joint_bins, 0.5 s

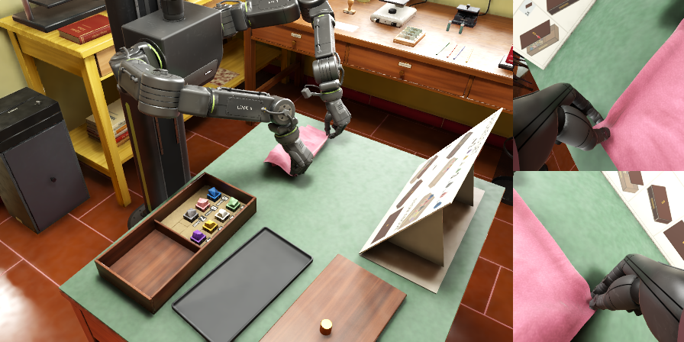R joints 109 31 -119 95 85 -55 55, 561 -107 841, -23 -5 -97, 95 20 -24, 0, tips 9 35 105, 14 43 105, 5 37 53, -8 36 47, -18 35 43. L joints 109 31 -119 95 85 -55 55, 561 104 841, -23 5 -97, -95 21 24, 0, tips 13 -32 103, 14 -44 104, 6 -38 52, -9 -36 47, -18 -35 43. Torso joints 594. Base. Camera 1008 -937 1630, -44 63 -64, 82 57 0

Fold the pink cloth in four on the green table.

125 126 130 120 132 127 122 45 127 103 132 124 152 132 128 127 134 128 127 133 128 127 132 125 125 129 121 131 128 123 41 127 144 131 126 112 131 128 129 135 128 130 134 128 129 133 128 128 128 128
